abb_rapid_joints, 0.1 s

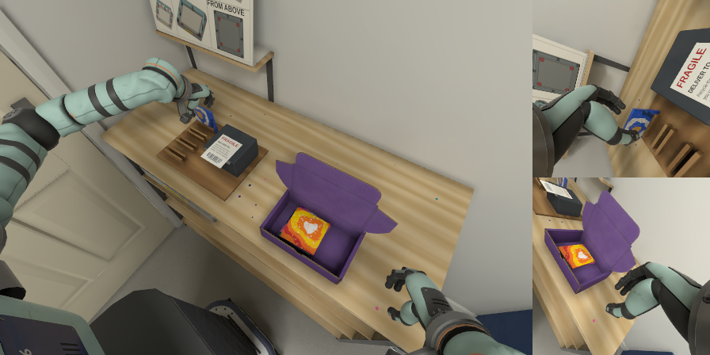R joints 32 58 -11 121 99 -97 50, 447 -229 178, -7 12 -99, 88 48 0, 26, tips 13 20 105, 18 59 105, 3 58 105. L joints 42 69 -30 102 71 -94 57, 539 411 148, -3 34 -94, -100 -3 2, 42, tips 13 -12 104, 18 -67 105, 3 -67 105. Torso joints 290. Base. Camera 281 -133 646, 36 40 -84, 68 -73 -6
T_ROB_R: MoveAbsJ [32.5,57.7,-11.1,121.0,98.8,-97.4,50.1], vmax, fine, tool0;
T_ROB_R: g_MoveTo 26.2;
T_ROB_R: Set_thumb [12.6,19.7,104.7];
T_ROB_R: Set_index [18.0,58.8,105.3];
T_ROB_R: Set_middle [3.1,58.2,105.1];
T_ROB_L: MoveAbsJ [41.8,68.8,-29.7,101.6,70.5,-94.1,57.3], vmax, fine, tool0;
T_ROB_L: g_MoveTo 42.3;
T_ROB_L: Set_thumb [12.8,-11.9,104.4];
T_ROB_L: Set_index [17.5,-66.9,105.0];
T_ROB_L: Set_middle [3.4,-66.6,105.5];
Set_torso [289.8];
Set_base [0.0,0.0,0.0];

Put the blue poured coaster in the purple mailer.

T_ROB_R: Set_thumb [12.7,19.7,104.7];
T_ROB_R: Set_index [18.3,58.9,105.3];
T_ROB_R: Set_middle [3.1,58.1,105.6];
T_ROB_L: MoveAbsJ [41.8,68.0,-29.3,93.3,67.2,-89.5,53.6], vmax, fine, tool0;
T_ROB_L: g_MoveTo 42.2;
T_ROB_L: Set_thumb [12.7,-11.6,104.5];
T_ROB_L: Set_index [17.6,-67.7,105.1];
Set_base [0.0,-0.1,0.0];
